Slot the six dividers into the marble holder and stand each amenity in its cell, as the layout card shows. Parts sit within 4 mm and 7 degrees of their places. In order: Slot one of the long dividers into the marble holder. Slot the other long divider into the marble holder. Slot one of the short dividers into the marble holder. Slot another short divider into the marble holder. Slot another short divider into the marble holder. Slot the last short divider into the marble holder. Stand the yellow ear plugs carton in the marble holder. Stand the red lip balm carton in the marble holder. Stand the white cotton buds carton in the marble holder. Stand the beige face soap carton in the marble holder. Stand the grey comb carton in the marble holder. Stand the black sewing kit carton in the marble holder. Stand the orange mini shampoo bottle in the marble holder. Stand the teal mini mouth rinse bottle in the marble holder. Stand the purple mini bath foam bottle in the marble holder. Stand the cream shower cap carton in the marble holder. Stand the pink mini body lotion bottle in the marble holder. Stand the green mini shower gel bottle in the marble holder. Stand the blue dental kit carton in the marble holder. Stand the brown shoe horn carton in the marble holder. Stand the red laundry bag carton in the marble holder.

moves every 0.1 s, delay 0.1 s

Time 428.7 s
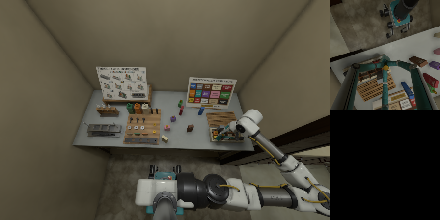C560 R606717326489599503442491581012t500490698i512507699m489507699e643647239

R541500517501536501500
R515508534501532501500
R496519543501530500500i473487488
R489535537501526500500
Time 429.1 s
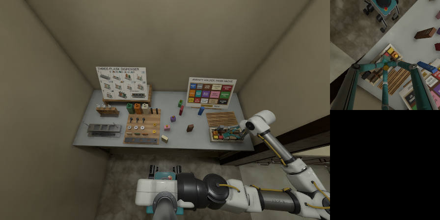C560 R619719332489599509482489598012t500490698i512507699m489507699e643645234

R490546524502520500500
R494544510
R497533502
R498518499501502500500
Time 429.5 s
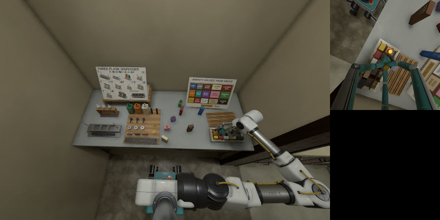C560 R617733340491599512503489599012t500491698i512508699m489507699e643649242

hold
Rt500515495m528488488
R498499499
hold
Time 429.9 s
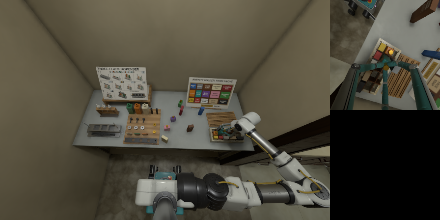C560 R617736340491599512504488599012t500490698i512508699m489507699e643650243

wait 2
R498500499
R498502499500499501500
R499503498
R500503497
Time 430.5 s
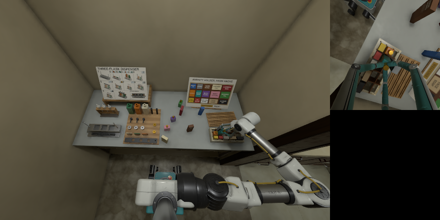C560 R617737341491599512504488599012t500490698i512507699m489507699e643650243

R501501497
R501501496
R500501498499500499500
R498502499498500497500
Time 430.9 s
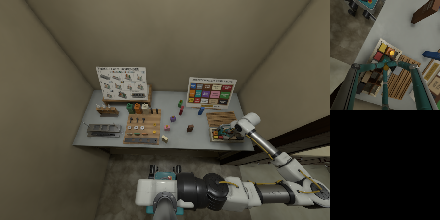C560 R617738340490599512503488599012t500490698i512507699m489507699e643650242

R495503502497500496500
R493505504496500495500
R492506505496500494500
R492508505496500494500
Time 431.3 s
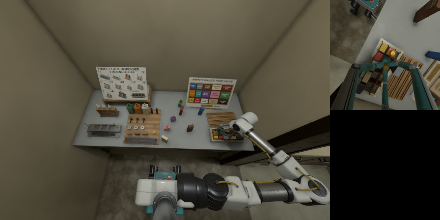C560 R617739340493599509503491600012t500490698i512508699m489507699e643651245

R494512503497500495500i472487488m528489487
R496516501
R498517500499500498500
R498515499
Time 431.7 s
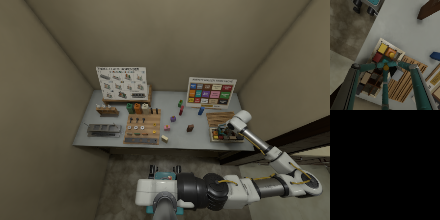C560 R615743341499600505503495600012t500491698i512508699m489508699e643655251

R498509499
hold
hold
Rt500511496i479491491m521491491
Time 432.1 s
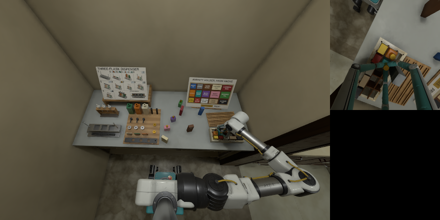C560 R615747342500600505502495600012t500491698i512508699m489508699e643656252

Rt500504499i493497498m507497498
Rt500499500i501500500m499500500
Rt500499500i501500500m499501500
Rt500498500i501501500m499501500
R499500499t500498500i501501500m499501500
Rt500493500i505503500m496502500
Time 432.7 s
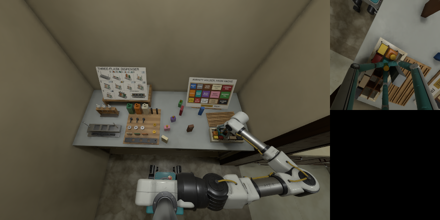C560 R615748341500600505502495600017t500488698i514509699m487509699e643656252

Rt500490501i507503500m493503500
Rt500492501i505502500m495502500
Rm497501500
R499496499t500498500
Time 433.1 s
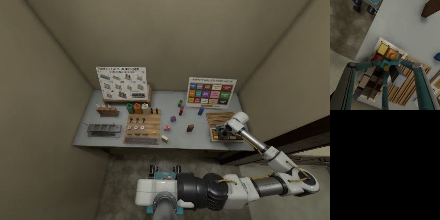C560 R615748341500600505502495600033t500478699i520512699m481512699e643656252

R499485499
R498472499
R496458500
R492452502
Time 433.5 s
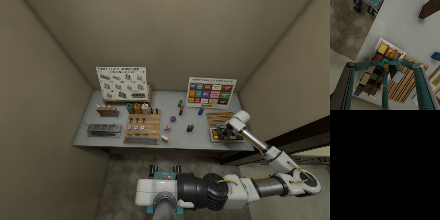C560 R615743341500600505502495600034t500477699i520512699m480512699e643655251

R477460508500496500500
R459474515499490500500e497507529
R441487522499482499500e493515544
R430494528499475498500e488518557
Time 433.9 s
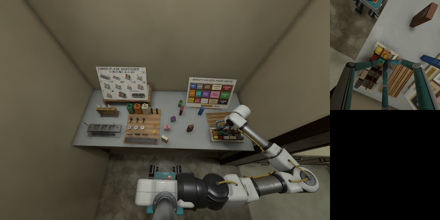C560 R607731345499600505496495600034t500477699i520512699m480512699e643655255

R424497529499469498500e483519563
R422499529499466498500
R421498530499464499500
R421499530499462499500
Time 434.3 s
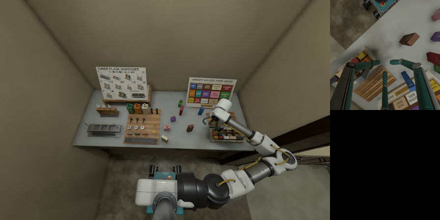C560 R583731354500600503462497592034t500477699i520512699m480512699e638661275

R421498530499461499500
R421499529499461499500e457510564
R421500529499461499500
R421501529499462499500
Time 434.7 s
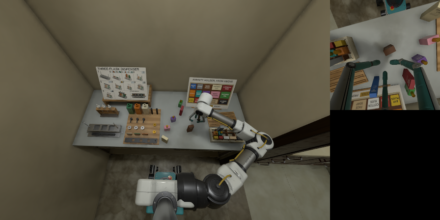C560 R557730364500600501426499567034t500477699i520512699m480512699e625667298

R422506529499465500500
R423511529500468500500
R429521526500474500500
R438529522500480500500
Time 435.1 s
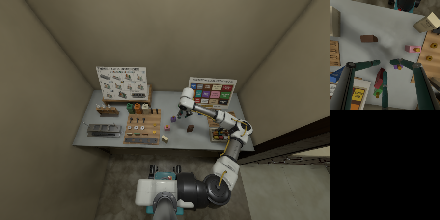C560 R532733374501600500405501533034t500477699i520512699m480512699e607669317

R457533515501488500500
R475531508e480513508
R490520503
R496509500501500501500
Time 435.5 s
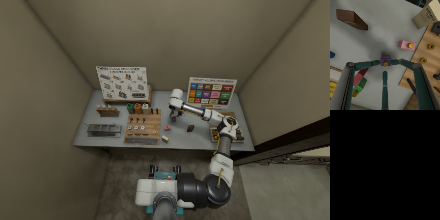C560 R519744379501600500402501519034t500477699i521512699m480512699e593674325

hold
hold
hold
R499499499
hold
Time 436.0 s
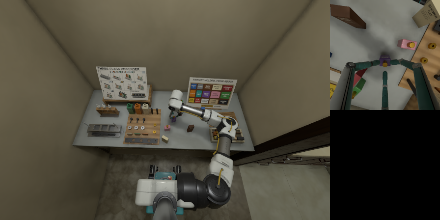C560 R518745379500600500402500519034t500477699i521512699m480512699e592675325

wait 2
R499508500t500502500i498499500m502499500
R499515501t500504500i496498500m504498500
R499518501t500504500m504498500
R499513500500500500500t500504500i496498500m504498500
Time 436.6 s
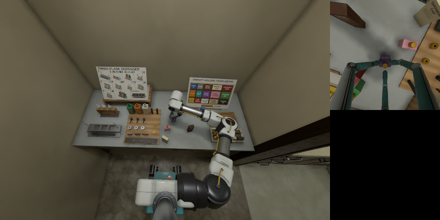C560 R518748380500600500402500519028t500480699i518510699m483510699e592676325

Rt500504500i497498500m504497500
R499502499t500504500i497498500m504497500
Rt500504500i497498500m504498500
Rt500504500i497498500m504498500
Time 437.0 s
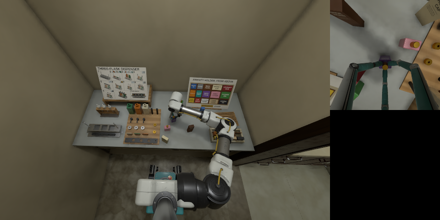C560 R518751380500600500402500519018t500485699i514508699m487507699e592678325

Rt500504500i496498500m500500501
Rt500504499i494497498m506496498
Rt500511496i485491494m516491493
Rt500514494i483489492m519489491
hold
Rt500512495i482489492
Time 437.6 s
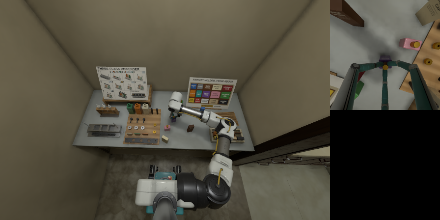C560 R518751380500600500402500519013t500488699i512507699m490506699e592678325

hold
Rt500513495m518490492
R499493499t500514495i481488492m519490492
R499482499i480488491
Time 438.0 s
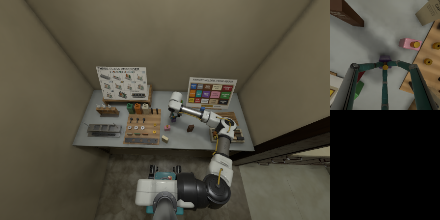C560 R518751380500600500402500519012t500488698i512507699m490506699e592678325

R503464497m520490491
R509445494t500515495i479487491m521490491
R520433488t500516494i478486490m522489490
R533432480499501500500t500518493i475485488m525487489e535467486
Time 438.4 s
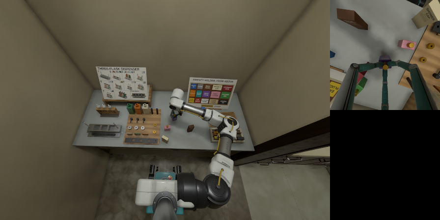C560 R520739379500600500402500519012t500488698i512507699m490506699e593674325

R548440473498503500500
R560453467498504500500
R568467462498505501500m524488489
R573480459497506501500
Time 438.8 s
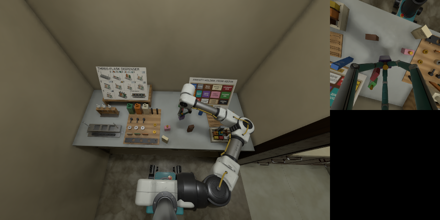C560 R536721370499600500403499522012t500488698i512507699m490506699e607664318

R575489458497507501500
R575494458497507501500
R575497458497507501500
R575498458497507501500e544486425
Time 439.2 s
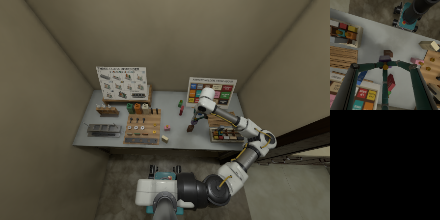C560 R561717357497600497405498530012t500489698i512507699m490506699e625661299

R575498458497508501500
R576498459497508502500
R576498460497508502500
R577499461497507502500
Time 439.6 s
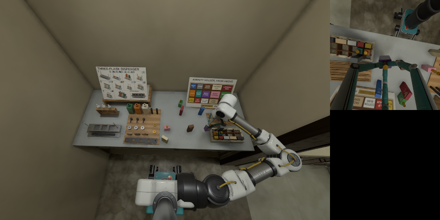C560 R586717344495600495408497538012t500489698i512507699m490506699e638657275

R578498463498507501500t500517494i475484488
R579498466498507501500
R575498474498507501500
R566498486498506501500
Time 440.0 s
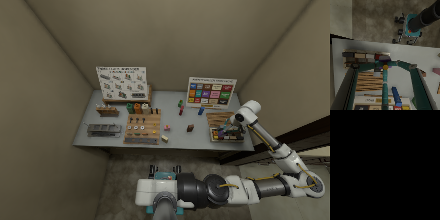C560 R612717332492599493411496546012t500488698i512507699m491506699e643651252

R548502506499504500500
R528508527499504500500
R511522537
R502540535499503500500
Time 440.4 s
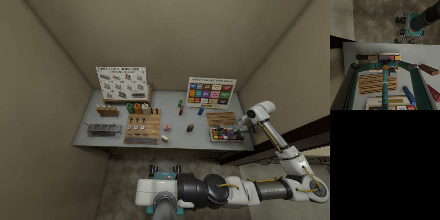C560 R627718335490599492414495551012t500488698i512507699m491506699e643650248

R499548523
R499543511
R499529504
hold
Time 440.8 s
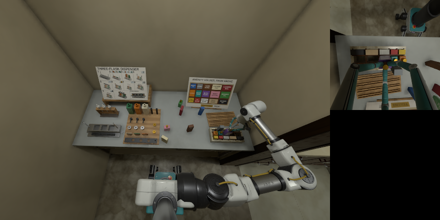C560 R628733343489599491415496552012t500488698i512507699m491506699e642655257

hold
hold
hold
Ri474484487m524489489
hold
